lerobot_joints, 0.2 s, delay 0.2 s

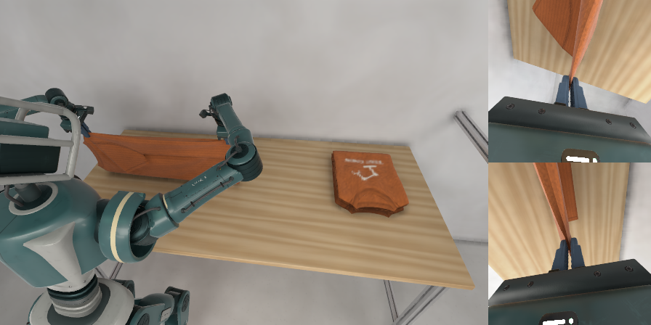R joints 118 54 -114 86 -81 77 -63, 558 -342 1075, 27 0 -96, 96 4 27, 7. L joints 121 50 -115 95 -82 76 -47, 535 280 1072, 27 2 -96, -96 -2 -27, 6. Torso joints 403. Base. Camera -308 -576 1751, 73 15 -67, 17 -99 -4
{"right_j1.pos": 118.4, "right_j2.pos": 53.9, "right_j3.pos": -113.9, "right_j4.pos": 85.6, "right_j5.pos": -81.3, "right_j6.pos": 76.8, "right_j7.pos": -62.8, "right_grip.pos": 7, "left_j1.pos": 120.8, "left_j2.pos": 50.2, "left_j3.pos": -115.5, "left_j4.pos": 95.1, "left_j5.pos": -82.2, "left_j6.pos": 76.1, "left_j7.pos": -47.0, "left_grip.pos": 5, "t1.pos": 402.8, "forward.pos": 0.0, "left.pos": 0.0, "turn_left.pos": 0.0}

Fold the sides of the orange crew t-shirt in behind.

{"right_j1.pos": 116.4, "right_j2.pos": 58.6, "right_j3.pos": -115.2, "right_j4.pos": 93.3, "right_j5.pos": -85.7, "right_j6.pos": 72.5, "right_j7.pos": -59.3, "right_grip.pos": 7, "left_j1.pos": 118.6, "left_j2.pos": 54.0, "left_j3.pos": -117.0, "left_j4.pos": 102.4, "left_j5.pos": -87.3, "left_j6.pos": 72.1, "left_j7.pos": -42.4, "left_grip.pos": 7, "t1.pos": 402.8, "forward.pos": -0.2, "left.pos": 0.1, "turn_left.pos": 0.0}
